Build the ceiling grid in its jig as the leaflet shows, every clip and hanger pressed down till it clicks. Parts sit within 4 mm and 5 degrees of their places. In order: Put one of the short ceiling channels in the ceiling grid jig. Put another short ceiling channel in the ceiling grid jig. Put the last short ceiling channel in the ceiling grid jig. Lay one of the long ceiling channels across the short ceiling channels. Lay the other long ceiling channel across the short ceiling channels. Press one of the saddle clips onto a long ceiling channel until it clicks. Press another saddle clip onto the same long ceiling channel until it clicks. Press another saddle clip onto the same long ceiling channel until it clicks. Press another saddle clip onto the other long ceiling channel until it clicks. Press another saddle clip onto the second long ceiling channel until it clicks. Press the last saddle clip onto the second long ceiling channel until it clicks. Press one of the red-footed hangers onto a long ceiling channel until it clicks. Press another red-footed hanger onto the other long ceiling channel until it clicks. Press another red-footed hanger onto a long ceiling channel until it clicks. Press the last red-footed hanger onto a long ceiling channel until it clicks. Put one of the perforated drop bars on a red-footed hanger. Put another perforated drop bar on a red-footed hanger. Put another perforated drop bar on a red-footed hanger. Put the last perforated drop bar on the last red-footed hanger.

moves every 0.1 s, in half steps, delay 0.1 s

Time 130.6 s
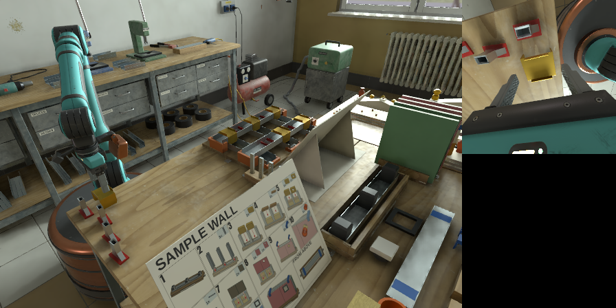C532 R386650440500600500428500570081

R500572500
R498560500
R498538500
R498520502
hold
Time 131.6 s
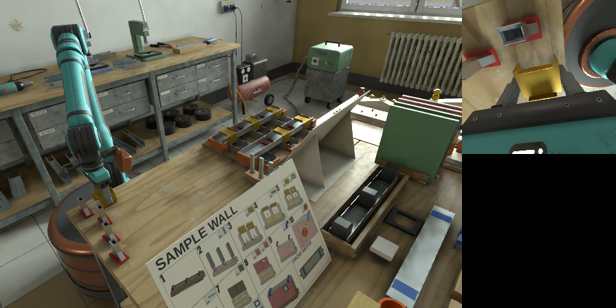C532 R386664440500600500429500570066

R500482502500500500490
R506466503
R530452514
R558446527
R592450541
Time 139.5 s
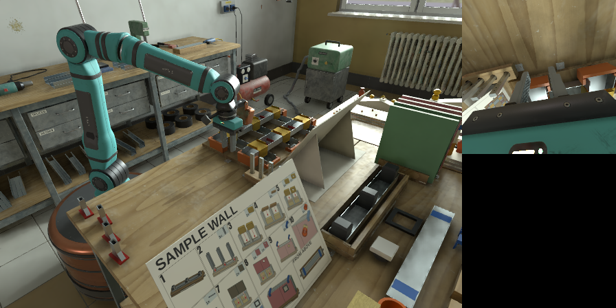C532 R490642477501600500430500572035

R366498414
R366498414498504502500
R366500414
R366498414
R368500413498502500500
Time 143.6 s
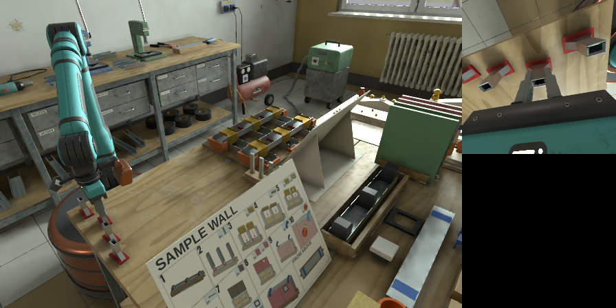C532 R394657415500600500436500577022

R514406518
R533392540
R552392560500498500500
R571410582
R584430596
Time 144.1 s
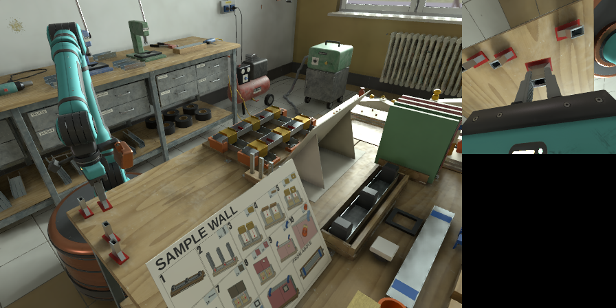C532 R400640421500600499436500577022

R592456608
R597472613502498498500
R599486617
R599492617502496498500
R601496616
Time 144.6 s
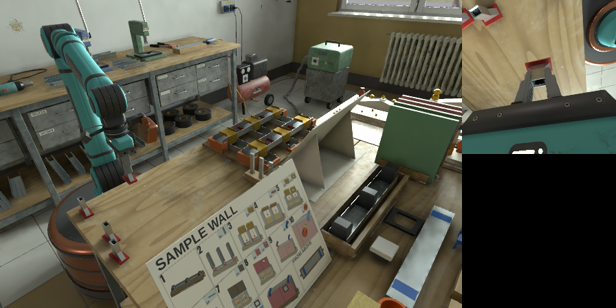C532 R418632441500600499435500576022

R601498616
R601500616502498500500
R601500616502498500500
R601500616502496500500
R601498616
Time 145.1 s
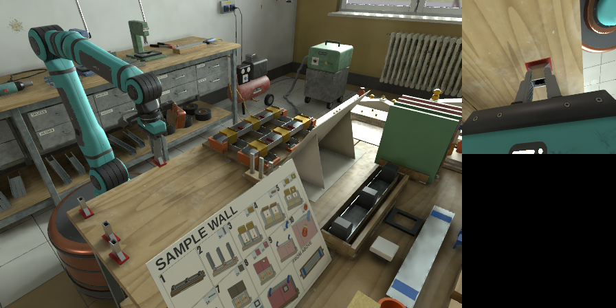C532 R437632463499600499434500575022

R601498616
R601498616502498498500
R601500616
R601500616502498498500
R601498616
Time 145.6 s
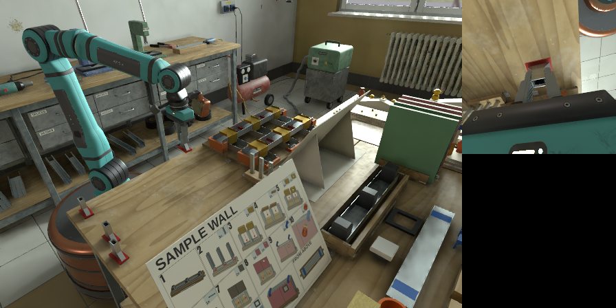C532 R457632485499600499433500574022

R601498616502496500500
R601498616
R601500616
R601498616
R601498616502498498500
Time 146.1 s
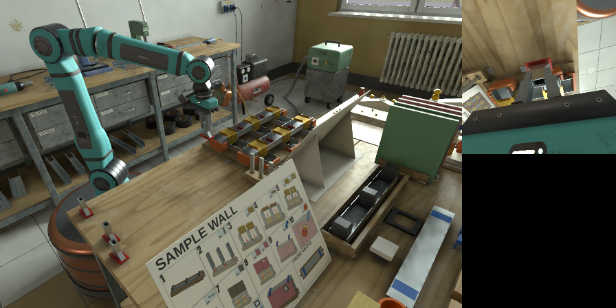C532 R477631507499600500431500573022

R601498616
R601500616
R601500616502498500500
R601500614
R601500614500496500500
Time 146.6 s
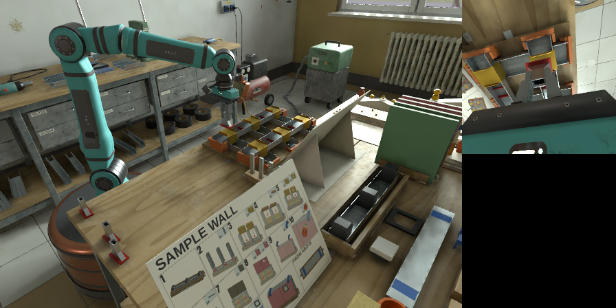C532 R496631529499600500430500572022

R601498614
R601498614
R599498615502498498500
R599500615
R599504613
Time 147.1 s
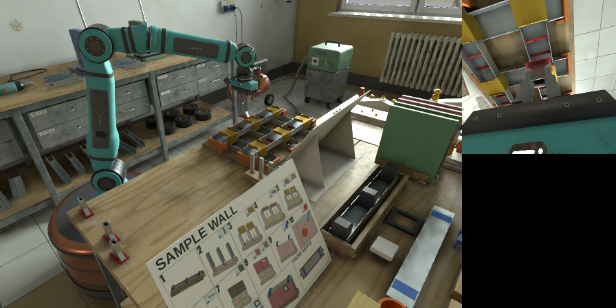C532 R517631551499600499429500571022

R592508606
R582514593
R559522567
R535526542
R517522520
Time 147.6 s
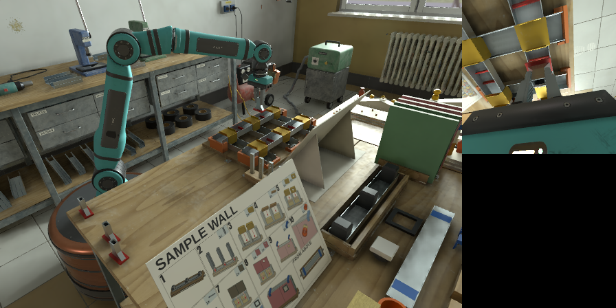C532 R533634569500600500429500570022

hold
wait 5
R496496499
hold
hold
R498510498
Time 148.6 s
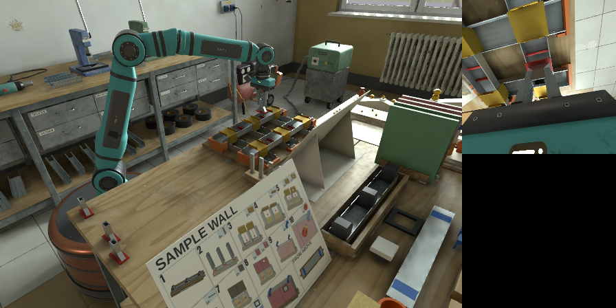C532 R534637571500600500429500570022

R498522496500498502500
R498534496
R498536498
R498536498
R498534500
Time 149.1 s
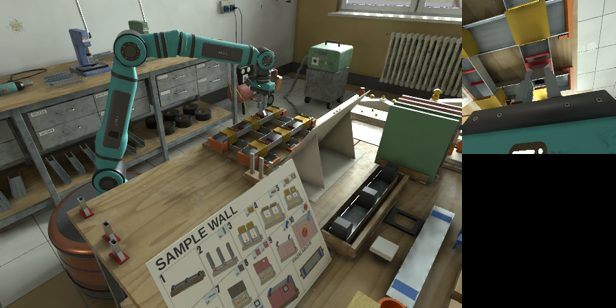C532 R534643571499600500428499570022

R498532498
R498532500
R498530500
R496526499
R496526499
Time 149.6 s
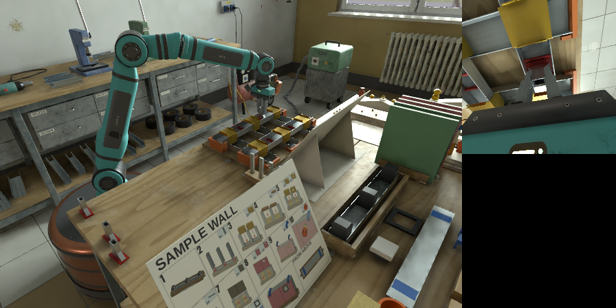C532 R535647571500600500428500570022

hold
hold
hold
R496514499
R496504499
R496498499
R496492499
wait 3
R496494499
R496496499498500500511
hold
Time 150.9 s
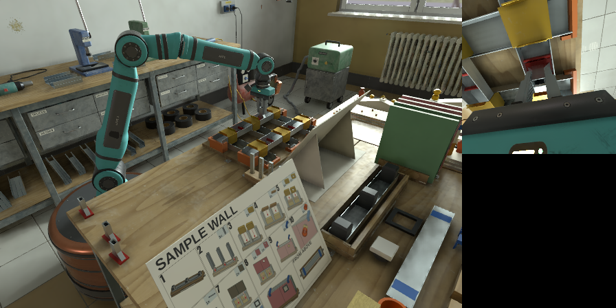C532 R535647571500600500428500570022

hold
hold
R498496498
R498480498
R498462498
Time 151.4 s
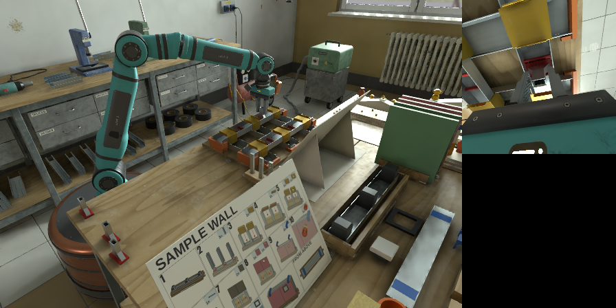C532 R534647571499600499428500570033

R495438495
R488428485502500500503
R469436460
R449452432
R428474404
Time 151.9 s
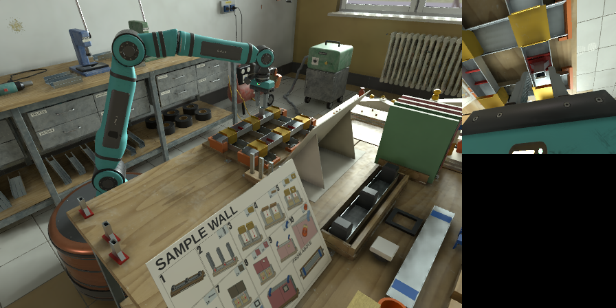C532 R532637568499600500428500570036

R416490388
R408498378
R406502375
R406502373
R406504373498498500500
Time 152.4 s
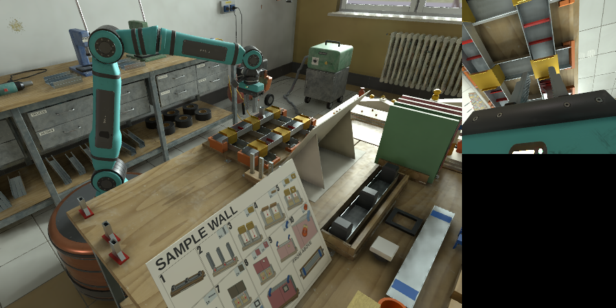C532 R516635546499600501428499570036

R406504373
R406504373
R406502373
R406502373500498500500
R404502373
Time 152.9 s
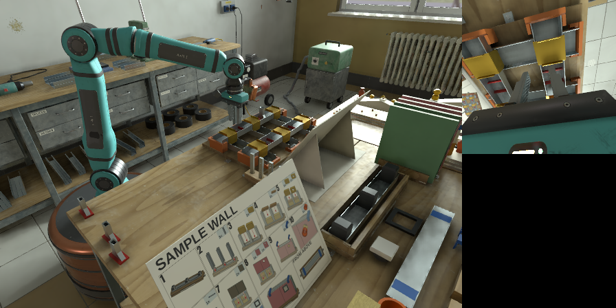C532 R498636522499600500428500569036

R404504373
R404504373498498500500
R406504373
R406502373498498500500
R406504373
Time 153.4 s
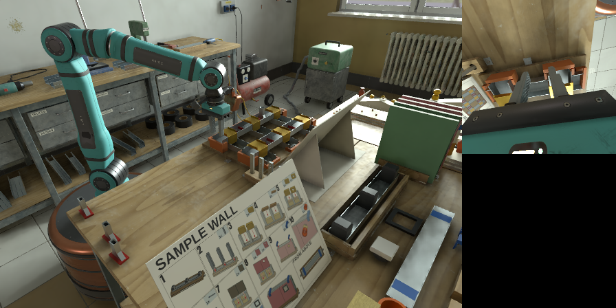C532 R480638497500600500427499568036

R406504373
R408504372498498500500
R408504372
R408502372
R406502373498498500500
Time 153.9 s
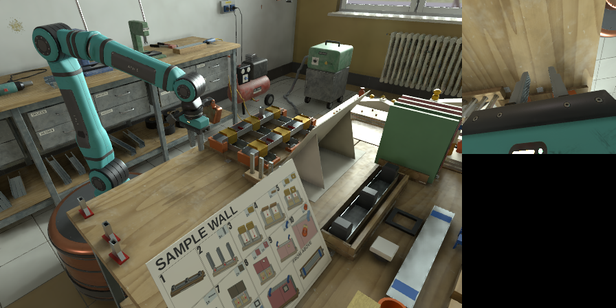C532 R462639473500600501426500567036

R406504373
R406504373
R406504373
R406502373498498500500
R405502371
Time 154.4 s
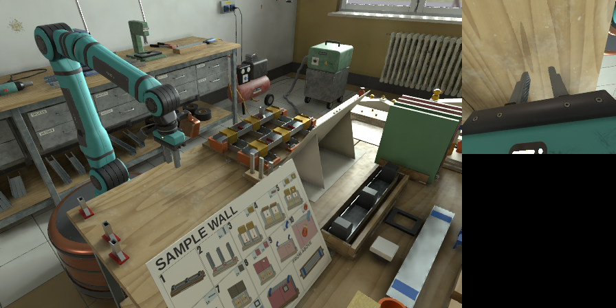C532 R444640449500600501425500567036

R405502371
R405504371498498502500
R408504372
R408504372
R408504372
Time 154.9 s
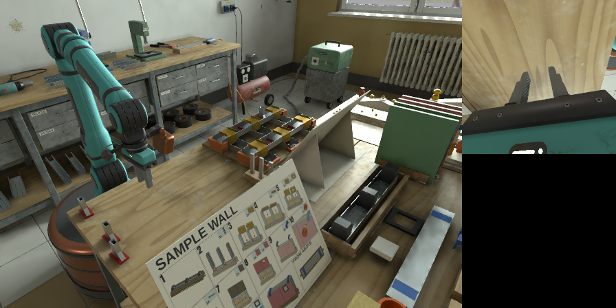C532 R426641424500600501424500565036

R406506373
R413510380
R422516393
R442528421
R464534450
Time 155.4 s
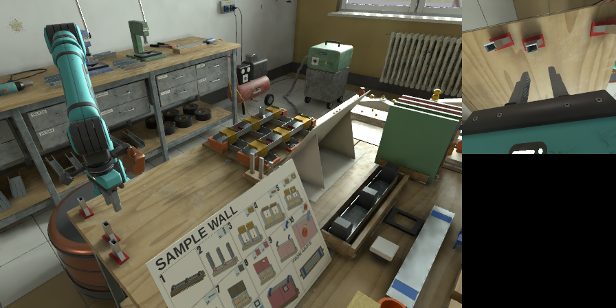C532 R409643402500600501424500565036

R483528476
R493516493
R498504498
hold
hold
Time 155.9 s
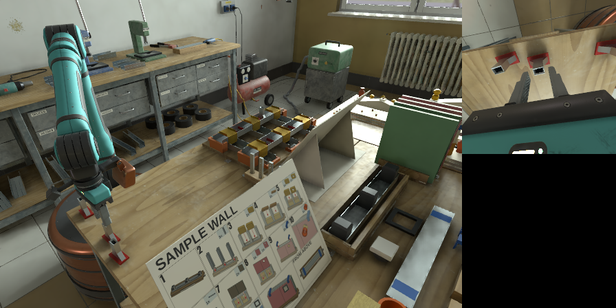C532 R406648397500600500424500565036

hold
hold
R500498504
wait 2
R500506504500498498500
R500518504
R500536504
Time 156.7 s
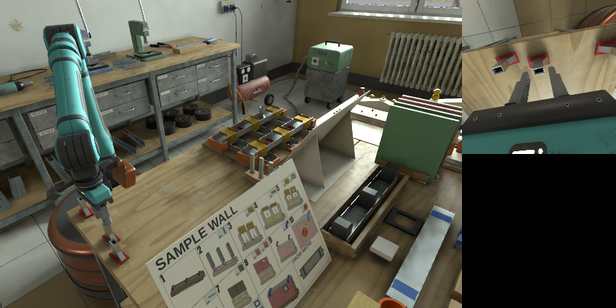C532 R406648397500600500424500565036

R500548502
R500548502
R500540502
R500524502
hold
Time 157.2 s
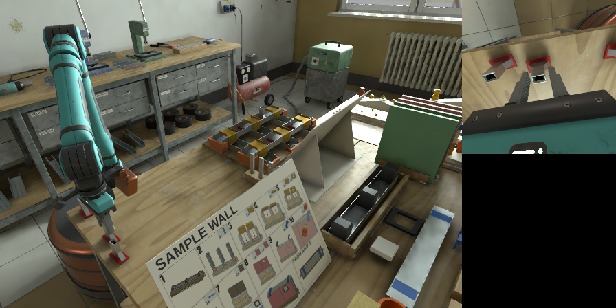C532 R406657397500600500424500565036

hold
R498500502500500500464
R498498502
hold
hold
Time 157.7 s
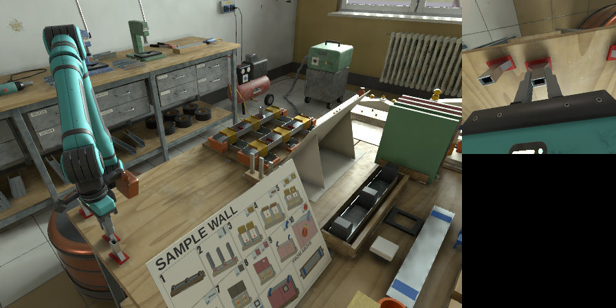C532 R406658397500600500424500565022

R498494502
R500480502
R500460504
R507428509
R516404518
R539390538
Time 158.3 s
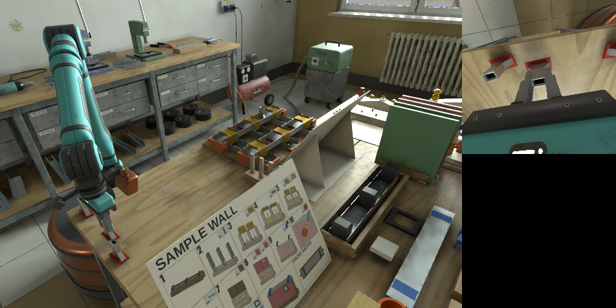C532 R407652398500600500424500565022

R559392557
R582410579
R596432593
R607456600500502500500
R610474605
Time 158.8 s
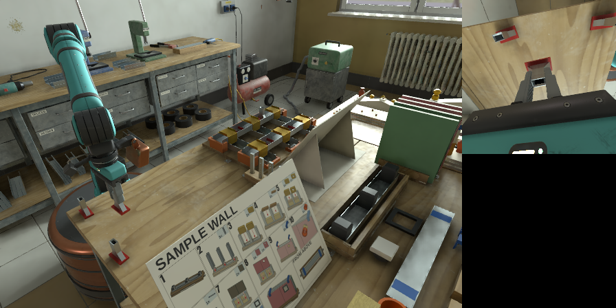C532 R420634409500600500424500565022

R614488607
R614494609
R614498609502502498500
R614498609
R614498609
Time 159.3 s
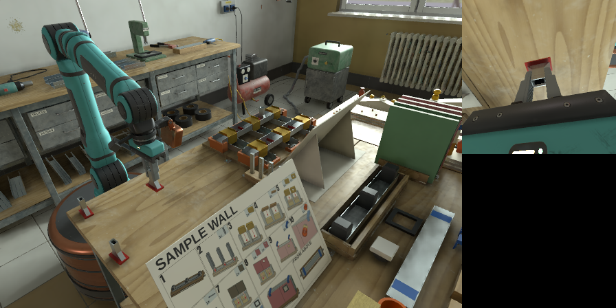C532 R442632429499600499425500566022

R614498609
R614498609502502500500
R614498607
R614498607
R614500607
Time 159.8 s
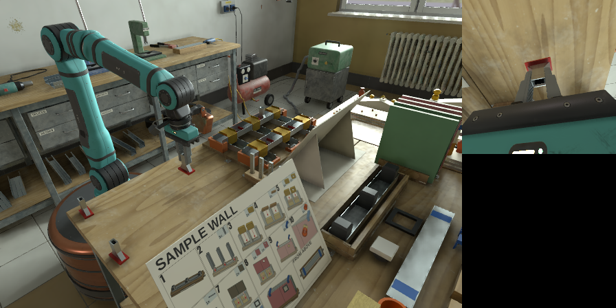C532 R464632450499600500426500567022

R614500609500502498500
R614500609
R614498609
R614498607502502498500
R614498607
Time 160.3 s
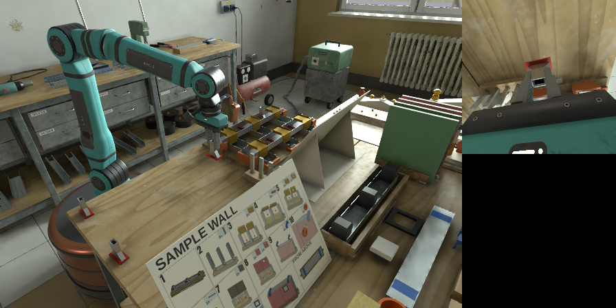C532 R486632470499600499426500567022

R614498607502502500500
R614498607
R616500607
R616500607
R616498607502502498500
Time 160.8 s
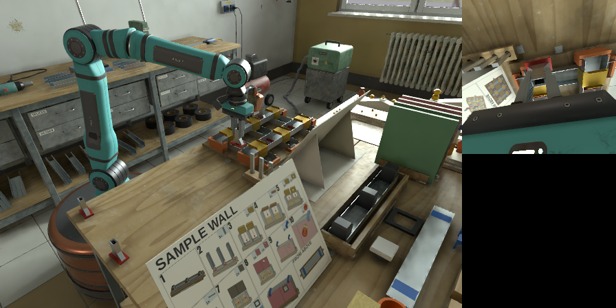C532 R506631488499600500427500568022

R614498607
R614498605
R614498605
R614498605500502500500
R614498605
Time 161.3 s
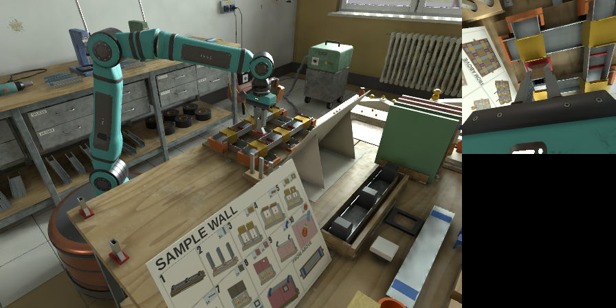C532 R531631510500600500427500569022

R612498605
R612500605
R610502603
R603508598
R593512587
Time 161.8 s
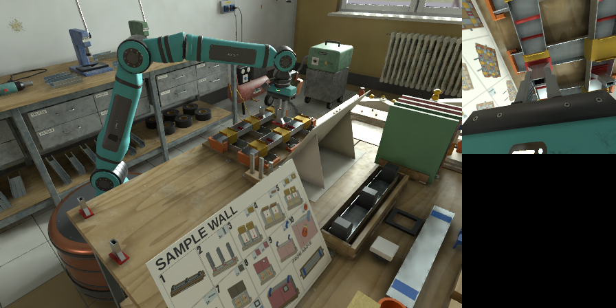C532 R553631531499600500428500569022

R568522564
R543526541
R519522520
hold
hold
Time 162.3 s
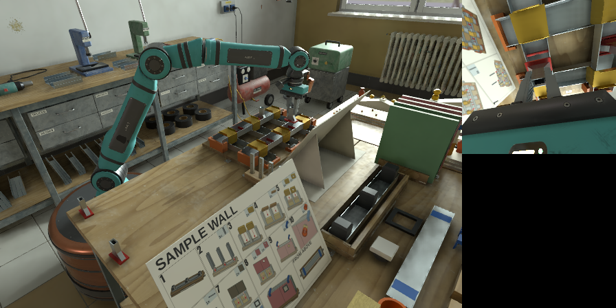C532 R565636541499600500428500569022

hold
R498498498
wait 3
R496496499
R496496497
hold
hold
